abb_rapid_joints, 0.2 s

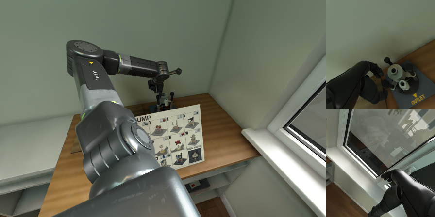R joints 108 49 -65 108 -99 103 -125, 442 -210 1308, 0 0 -100, 100 0 0, 96, tips 15 -12 123, 21 106 124, 4 106 125, -13 107 122, -28 104 102. L joints 35 107 -56 99 61 -67 96, 279 695 1031, 1 0 -100, -7 -100 0, 41, tips 15 -19 124, 24 -75 126, 6 -75 125, -10 -40 66, -21 -39 60. Torso joints 382. Base. Head 65 41. Camera 27 79 1483, 32 69 -65, 91 -42 0
T_ROB_R: MoveAbsJ [107.5,48.8,-65.4,107.6,-99.5,102.8,-125.1], vmax, fine, tool0;
T_ROB_R: g_MoveTo 96.0;
T_ROB_R: Set_thumb [14.9,-12.0,123.1];
T_ROB_R: Set_index [21.1,105.6,124.2];
T_ROB_R: Set_middle [3.9,106.3,125.3];
T_ROB_R: Set_ring [-12.5,106.7,121.6];
T_ROB_R: Set_little [-28.1,104.4,102.2];
T_ROB_L: MoveAbsJ [34.6,106.7,-55.9,98.6,61.0,-66.8,96.2], vmax, fine, tool0;
T_ROB_L: g_MoveTo 41.1;
T_ROB_L: Set_thumb [15.0,-18.7,124.2];
T_ROB_L: Set_index [23.8,-74.6,125.6];
T_ROB_L: Set_middle [6.3,-75.0,125.0];
T_ROB_L: Set_ring [-9.7,-40.0,66.3];
T_ROB_L: Set_little [-21.1,-39.1,59.6];
Set_torso [382.4];
Set_base [0.0,0.0,0.0];
Set_head [65.1,40.8];

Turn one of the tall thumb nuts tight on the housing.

T_ROB_L: MoveAbsJ [34.5,106.4,-56.2,98.5,60.7,-66.6,96.4], vmax, fine, tool0;
T_ROB_L: g_MoveTo 41.0;
T_ROB_L: Set_thumb [15.4,-18.5,124.2];
T_ROB_L: Set_index [24.2,-75.0,125.5];
T_ROB_L: Set_middle [6.5,-75.1,125.0];
T_ROB_L: Set_ring [-9.7,-40.2,65.7];
T_ROB_L: Set_little [-21.3,-39.5,59.2];
Set_base [-0.1,-0.2,0.0];
